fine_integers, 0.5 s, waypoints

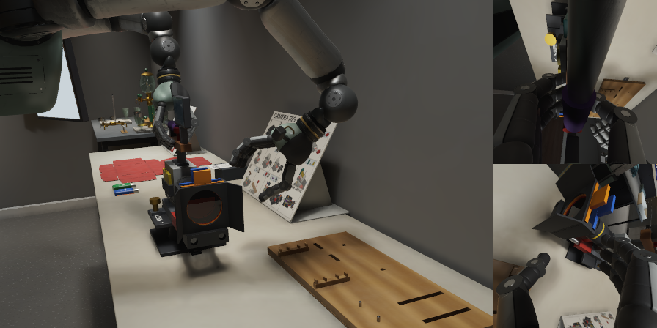R 466 -241 176, -60 47 -64, -22 68 70, 75, tips 0 -47 145, 23 45 147, 0 45 147, -23 45 146. L 396 0 235, -7 -33 -94, 99 -17 -2, 19, tips 0 20 144, 23 -17 146, 0 -17 146, -23 -17 146. Base. Camera -4 -1038 406, 48 85 -21, 86 -50 -5
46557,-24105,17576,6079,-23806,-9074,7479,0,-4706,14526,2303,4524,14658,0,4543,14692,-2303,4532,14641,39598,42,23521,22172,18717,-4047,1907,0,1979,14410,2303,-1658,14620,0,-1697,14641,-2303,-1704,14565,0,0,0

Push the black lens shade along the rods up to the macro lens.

44789,-29515,10158,-5858,-22270,-10301,7596,0,-4723,14471,2303,4477,14659,0,4496,14693,-2303,4567,14641,39617,16,23464,22193,18737,-4065,481,0,-1731,12399,2303,912,13338,0,773,13462,-2303,639,13428,26,9,1
